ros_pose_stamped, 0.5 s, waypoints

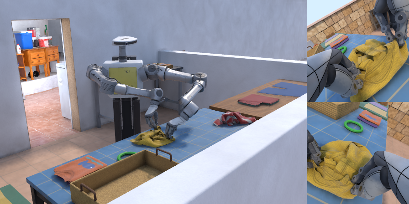R 486 235 63, 7 23 -97, 69 -72 -12, 0, tips 17 41 135, 27 53 135, 9 56 137, -11 51 132. L 591 329 31, -1 -24 -97, -47 86 -21, 0, tips 19 -52 130, 23 -64 136, 6 -59 135, -11 -54 132. Base. Camera 2447 198 810, -96 2 -28, 2 100 -3
right_pose: {position: {x: 0.4862, y: 0.2350, z: 0.0626}, orientation: {x: -0.923, y: -0.365, z: -0.075, w: 0.096}}
right_gripper: {position: 0.0000}
right_thumb: {thumb_x: 0.0169, thumb_y: 0.0409, thumb_z: 0.1352}
right_index: {index_x: 0.0266, index_y: 0.0532, index_z: 0.1355}
right_middle: {middle_x: 0.0094, middle_y: 0.0557, middle_z: 0.1370}
right_ring: {ring_x: -0.0111, ring_y: 0.0510, ring_z: 0.1316}
left_pose: {position: {x: 0.5911, y: 0.3292, z: 0.0307}, orientation: {x: 0.240, y: -0.963, z: 0.118, w: 0.036}}
left_gripper: {position: 0.0000}
left_thumb: {thumb_x: 0.0191, thumb_y: -0.0516, thumb_z: 0.1304}
left_index: {index_x: 0.0234, index_y: -0.0636, index_z: 0.1363}
left_middle: {middle_x: 0.0063, middle_y: -0.0594, middle_z: 0.1349}
left_ring: {ring_x: -0.0111, ring_y: -0.0543, ring_z: 0.1316}
base: {forward: 0.0000, left: 0.0000, turn_left: 0.000}

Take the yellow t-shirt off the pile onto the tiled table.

right_pose: {position: {x: 0.4883, y: 0.2336, z: 0.0694}, orientation: {x: -0.917, y: -0.381, z: -0.073, w: 0.094}}
right_gripper: {position: 0.0004}
right_thumb: {thumb_x: 0.0230, thumb_y: 0.0826, thumb_z: 0.1142}
right_index: {index_x: 0.0186, index_y: 0.0312, index_z: 0.1245}
right_middle: {middle_x: 0.0048, middle_y: 0.0401, middle_z: 0.1288}
right_ring: {ring_x: -0.0111, ring_y: 0.0509, ring_z: 0.1316}
left_pose: {position: {x: 0.5924, y: 0.3284, z: 0.0412}, orientation: {x: 0.242, y: -0.964, z: 0.103, w: 0.044}}
left_thumb: {thumb_x: 0.0211, thumb_y: -0.0766, thumb_z: 0.1163}
left_index: {index_x: 0.0215, index_y: -0.0391, index_z: 0.1250}
left_middle: {middle_x: 0.0060, middle_y: -0.0490, middle_z: 0.1297}
left_ring: {ring_x: -0.0111, ring_y: -0.0544, ring_z: 0.1316}
base: {forward: 0.0000, left: -0.0001, turn_left: 0.000}
